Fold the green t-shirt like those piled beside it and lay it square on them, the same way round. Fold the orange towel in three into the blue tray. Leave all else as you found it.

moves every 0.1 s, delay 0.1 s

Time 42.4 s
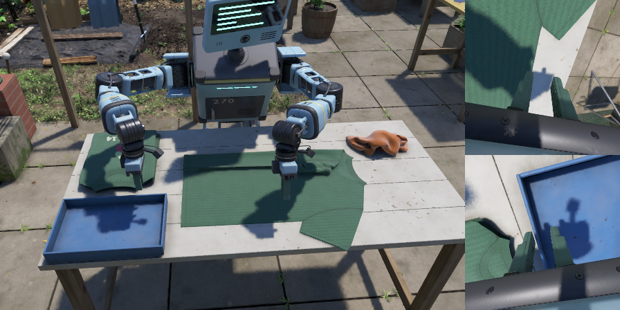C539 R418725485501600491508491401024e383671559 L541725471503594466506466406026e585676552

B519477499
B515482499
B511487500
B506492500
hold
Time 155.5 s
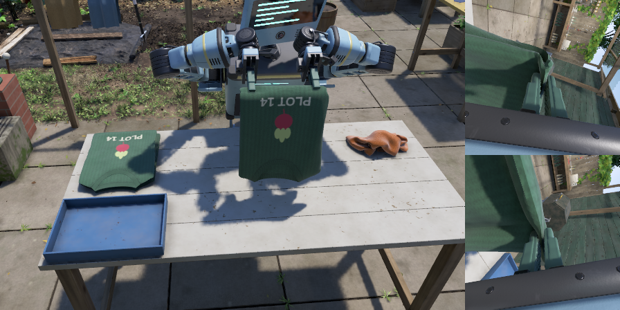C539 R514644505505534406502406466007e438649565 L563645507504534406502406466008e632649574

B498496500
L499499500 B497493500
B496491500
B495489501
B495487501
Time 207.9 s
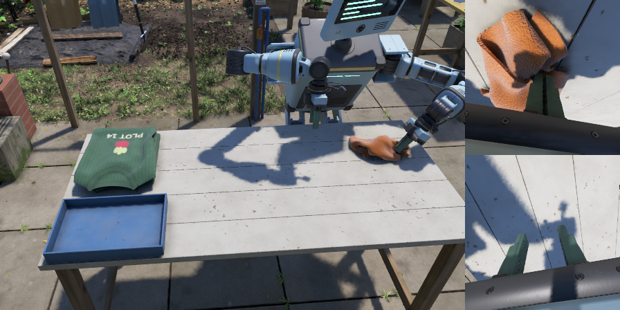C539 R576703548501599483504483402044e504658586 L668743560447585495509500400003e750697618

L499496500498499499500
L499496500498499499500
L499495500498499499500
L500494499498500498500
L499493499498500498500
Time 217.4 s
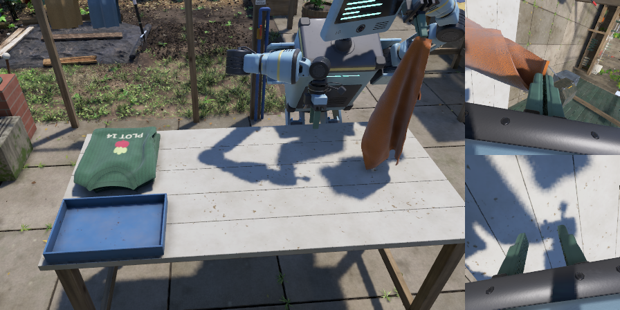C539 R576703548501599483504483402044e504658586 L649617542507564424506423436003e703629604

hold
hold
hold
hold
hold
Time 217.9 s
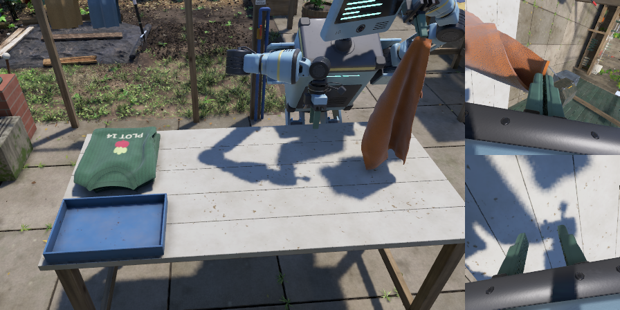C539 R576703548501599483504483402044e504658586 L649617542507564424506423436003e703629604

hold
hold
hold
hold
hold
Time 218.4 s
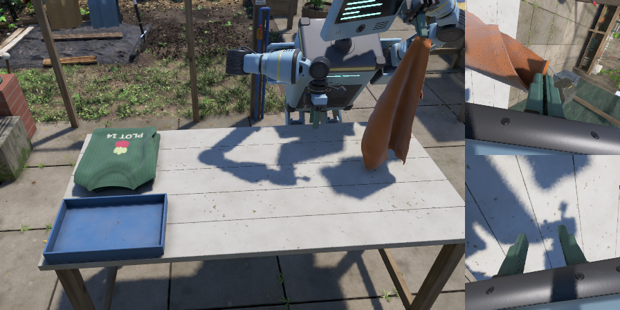C539 R576703548501599483504483402044e504658586 L649617542507564424506423436003e703629604

hold
hold
hold
hold
hold
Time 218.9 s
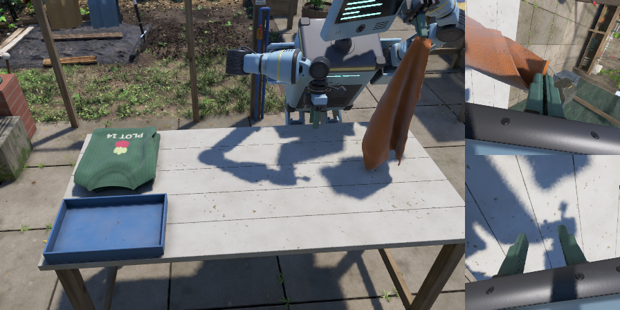C539 R576703548501599483504483402044e504658586 L649617542507564424506423436003e703629604

hold
hold
hold
hold
hold
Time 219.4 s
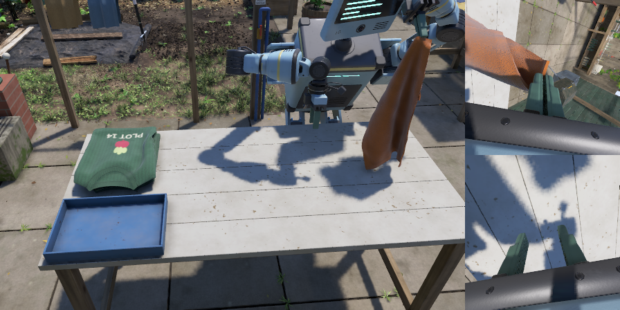C539 R576703548501599483504483402044e504658586 L649617542507564424506423436003e703629604

hold
hold
hold
hold
hold
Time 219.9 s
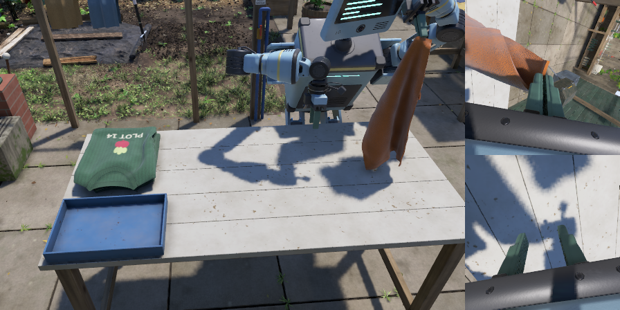C539 R576703548501599483504483402044e504658586 L649617542507564424506423436003e703629604

hold
hold
hold
hold
hold
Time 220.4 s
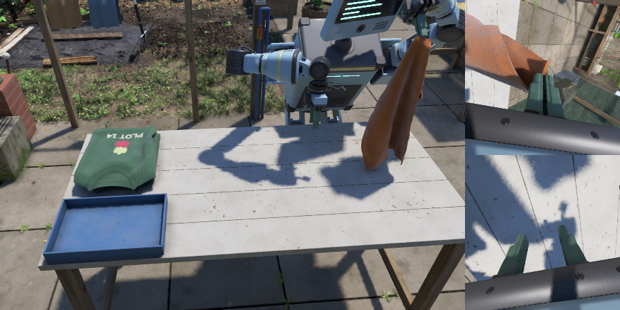C539 R576703548501599483504483402044e504658586 L649617542507564424506423436003e703629604

hold
hold
hold
hold
hold
hold
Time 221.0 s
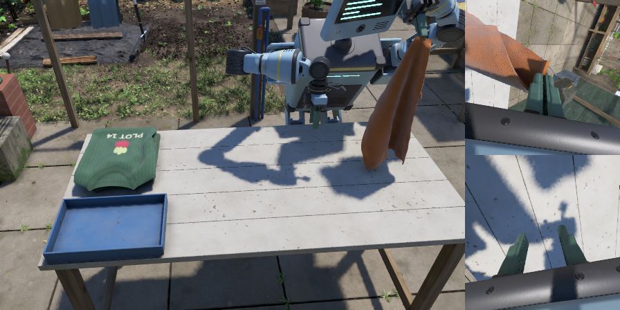C539 R576703548501599483504483402044e504658586 L649617542507564424506423436003e703629604

hold
hold
hold
hold
hold
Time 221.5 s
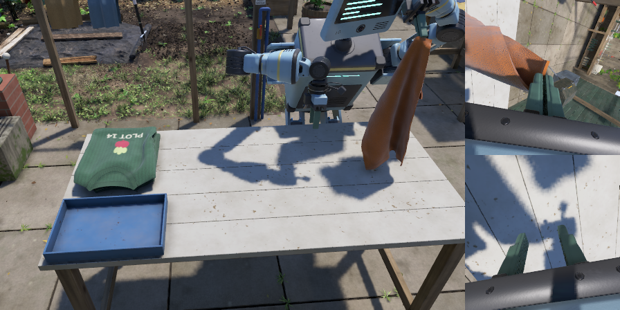C539 R576703548501599483504483402044e504658586 L649617542507564424506423436003e703629604

hold
hold
hold
hold
hold
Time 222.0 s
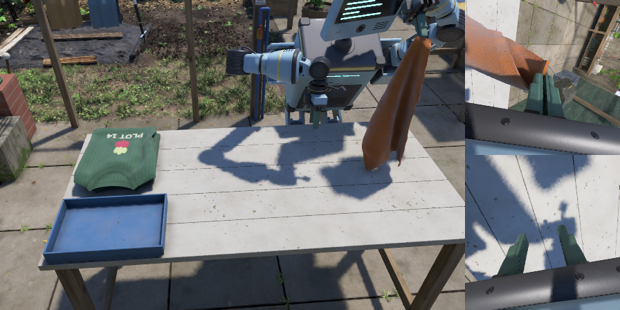C539 R576703548501599483504483402044e504658586 L649617542507564424506423436003e703629604

R503499499499501498500 L500499498500501498500
R507497498498502495500 L500499495500501495500
R508496498498503494500 L500499494500501494500
R508496498497504494500 L500500494500501493500
R510496498497504493500 L500499493499501492500
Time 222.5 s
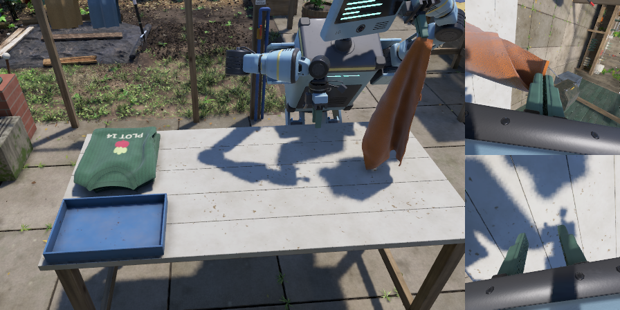C539 R578702547507598480499480402044e503658587 L649617540510564424499424436003e701628604

R511495497497504493500 L500499492499502492500
R511495496496504492500 L500499492500502492500
R512494497496504491500 L500499491500502491500
R512494497496505491500 L500499491500502491500
R512494496496505491500 L500499491500502490500
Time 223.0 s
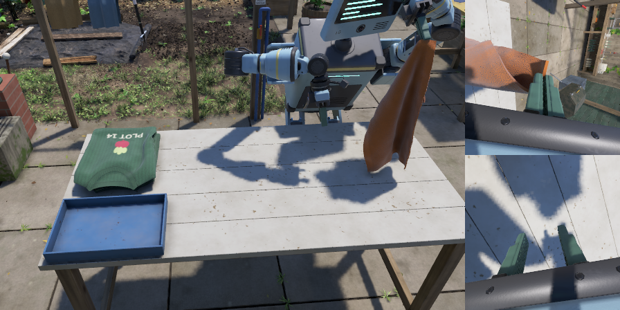C539 R585699545520594473488475404044e502659587 L649616535518562423485425436003e697627603

R513493496496505491500 L500498490500502490500
R514493496496505490500 L499498489500502490500
R514493496495505489500 L500499489500502489500e490502495
R514492496495506489503 L500499489499502488500
R515492496495506489500 L500498489500502489500
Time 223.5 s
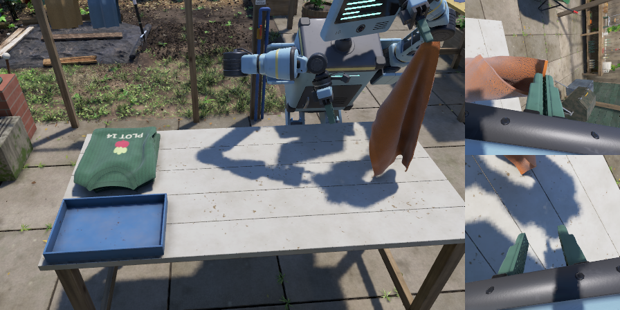C539 R592695543534586462473471408044e501660587 L650616529527557423468430437003e692627602

R515492496495505489500e501498501 L500498489500503489500
R515492495495506489500 L500498488500503488500
R515491495495506489500 L499499488500502488500
R515491495495506489500 L499498488500502488500
R514491495495506489500 L499498488500503488500
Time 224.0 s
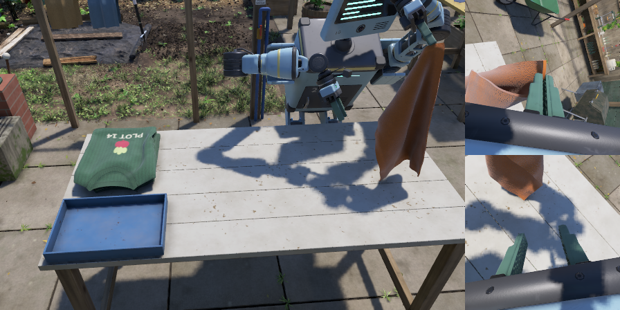C539 R600691541545574450456470415047e501660587 L649615523536551422450439438003e686627600

R515491496495506489500 L500498489499503488500
R515491496495506488500 L500498489500502488500
R514491495494506488500 L499498488500502488500e491505494
R513491495494506489500 L499498488500503488500e492507491
R514490495495506489500 L500498488500503488500e494508492
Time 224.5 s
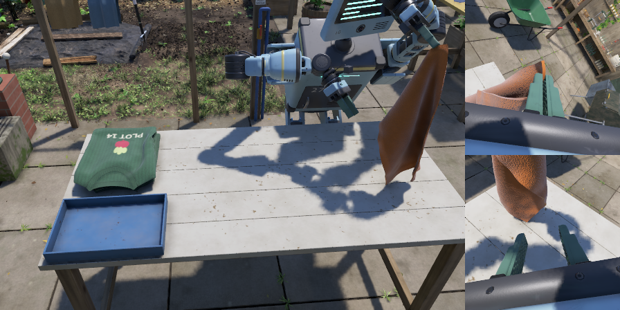C539 R608686538553558438441473424047e503662585 L649614516543542420435453441003e681628599

R514490496495506489500 L500498488499502488500e493505494
R513491496495506489500 L499498489499502489500e494505494
R512492496495506489500 L499497489500502489500e494507493
R512492496495505490500 L499498489500502489500
R512492496496505490503 L499499489500502489500
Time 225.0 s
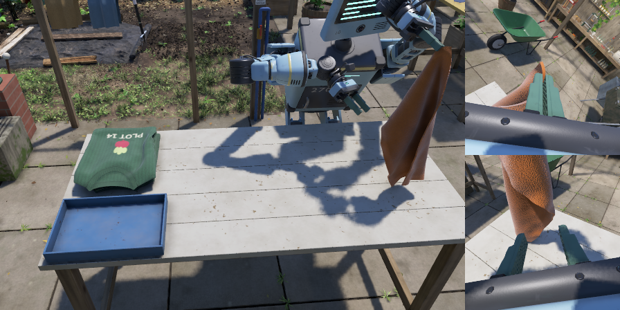C539 R616681536556540427428481434047e507664581 L649613510547532418423469444003e678632595

R512491496496505490500 L499498490500503490500
R511492497496505491500 L499498490500503490500e496507493
R510493497496505491500 L500498490500502490500e496508493
R509493496496505491500 L499499490500501491500e496506495
R509492497496504492500 L499498492500501492500e496505496
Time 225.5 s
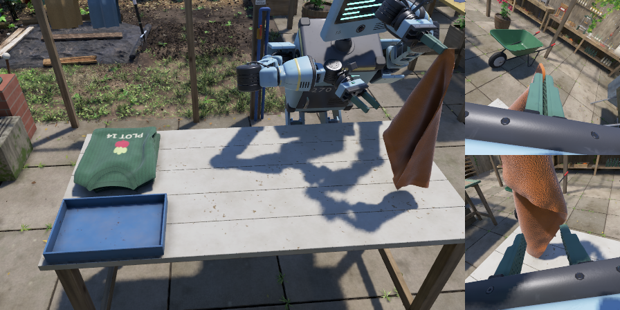C539 R622676534555524420419490442050e514668576 L649612504549523416417484447003e675635592

R509493498496504493500 L499498493500502492500
R508495498497504493500 L500498493500502492500
R507495498497504493500 L500498493500502493500
R506495498497503494500e510502496 L499499493500501494500e498505497
R505496498497502495500 L499499495500501495500e498506495
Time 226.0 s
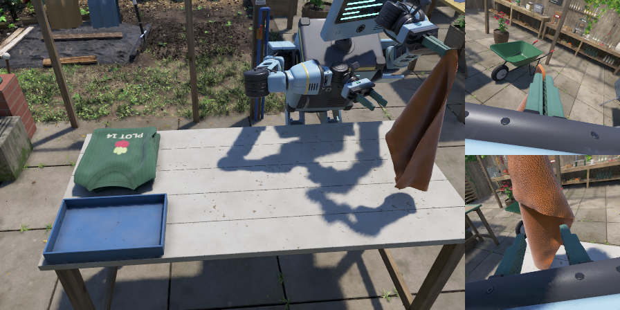C539 R627673533551512415414498448050e521672572 L648611500549516415414497449003e674637591

R503498499499502497500 L499500497500501496500
R501500500500501499500
hold
hold
R500500500
